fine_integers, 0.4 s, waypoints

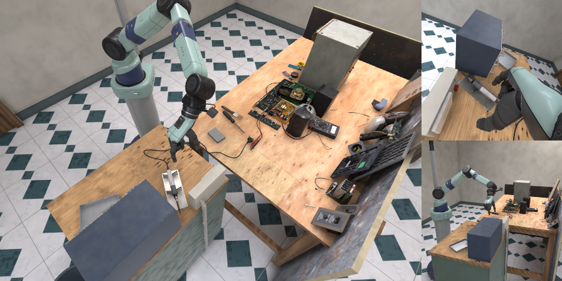R 609 329 157, 25 13 -96, 55 -83 3, 53, tips 15 0 124, 15 92 126, 6 44 75, -10 40 66, -21 39 60. Camera 1048 401 827, -59 2 -81, 4 100 0
60905,32922,15743,-29298,-8846,-4274,5331,1542,-33,12419,1523,9241,12569,576,4354,7485,-975,4037,6613,-2115,3907,5959

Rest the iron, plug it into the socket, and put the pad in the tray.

55187,41141,15743,-25739,-17392,-4387,3977,1542,1232,12424,1506,8286,12591,576,4354,7185,-975,4037,6413,-2115,3907,5759
